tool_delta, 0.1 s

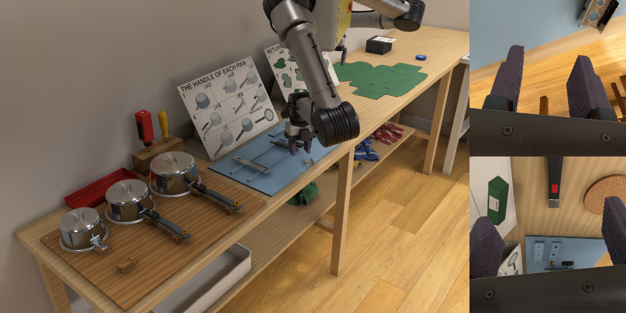R 399 683 1952, -6 99 -12, 91 0 -42, 94. L 189 787 1358, 0 100 -1, 97 0 25, 43. Base. Camera 865, -2 51 86, 100 4 0

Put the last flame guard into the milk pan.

R500500500 L518537513499500509500
